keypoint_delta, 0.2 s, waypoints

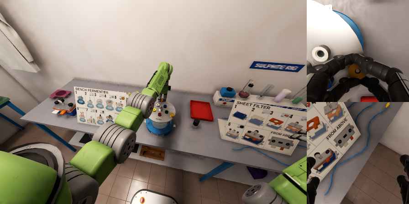R 679 450 172, 53 82 22, 39 0 -92, 126, tips 18 -74 147, 18 74 147, -18 74 147, -18 -74 147. L 70 562 590, 0 100 0, 24 0 97, 0, tips 21 -3 141, 18 -9 147, -18 -1 143, -18 7 146. Base. Camera 1569, 0 70 71, 100 0 0

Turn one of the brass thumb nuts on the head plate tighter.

Rt500500500i500500500m500500500r500500500 L499500500501500500498500501t498480486i500544467m500532475r500460469 B500500500
